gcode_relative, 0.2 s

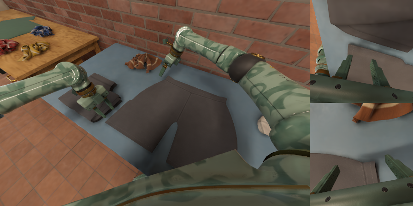R 675 -225 84, 20 28 -94, 68 -73 -7, 110. L 469 139 60, -26 -25 -93, 70 -71 0, 44. Base. Head -15 55. Camera 162 -19 498, 55 -15 -82, -26 -97 0

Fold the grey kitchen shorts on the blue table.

T1 G91 G1 X-2.6 Y-15.6 Z1.9 A-3.6 B0.6 C1.9 S110.0
